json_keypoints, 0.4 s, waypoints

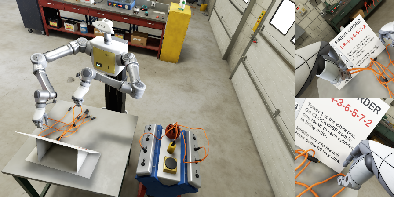R 779 -106 102, -2 10 -99, 97 22 0, 17, tips 15 27 134, 17 74 135, 7 47 81, -11 44 71. L 649 120 312, 0 0 -100, -100 4 0, 0, tips 17 -44 134, 18 -55 136, 7 -48 68, -11 -47 61. Base. Camera 1325 742 1200, -73 -17 -66, -35 93 14
{"right": {"points": [781.7, -118.1, 221.4, 761.4, -110.1, 102.0, 797.5, -101.8, 102.1], "thumb": [14.7, 27.3, 134.0], "index": [16.5, 74.1, 135.2], "middle": [6.8, 47.0, 80.6], "ring": [-10.6, 43.8, 71.3]}, "left": {"points": [648.9, 119.4, 432.4, 639.2, 120.0, 312.4, 659.2, 119.2, 312.4], "thumb": [17.5, -44.2, 134.3], "index": [18.3, -55.4, 135.6], "middle": [7.1, -48.4, 67.7], "ring": [-11.3, -46.7, 60.5]}, "base": [0.0, 0.0, 0.000]}

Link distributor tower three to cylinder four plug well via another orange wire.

{"right": {"points": [766.5, -104.5, 241.5, 752.8, -101.6, 120.9, 786.3, -85.6, 123.2], "thumb": [14.7, 27.0, 134.1], "index": [16.0, 73.4, 135.0], "middle": [6.9, 47.0, 80.7], "ring": [-10.6, 43.8, 71.4]}, "left": {"points": [649.6, 118.4, 432.7, 639.7, 119.3, 312.7, 659.7, 118.6, 312.7], "thumb": [22.1, -80.3, 115.2], "index": [25.8, -18.5, 114.4], "middle": [7.1, -48.3, 67.4], "ring": [-11.2, -46.0, 60.4]}, "base": [0.0, -0.1, 0.000]}
